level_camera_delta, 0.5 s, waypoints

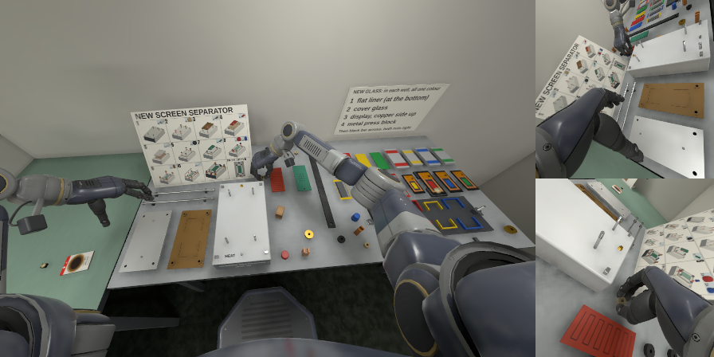R -22 582 468, 0 100 0, -100 0 -9, 9, tips 15 33 124, 24 56 126, 6 58 124, -10 40 61, -21 40 56. L -393 450 244, 0 100 0, -70 0 -71, 96, tips 15 12 123, 21 -106 124, 4 -106 125, -13 -107 122, -28 -104 102. Base. Head -6 52. Camera 623, 0 79 62, 100 0 0

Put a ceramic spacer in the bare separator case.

R480416432500501500491t502510497i499494498m500496499r500500497l500501497 L500500500 B500500500
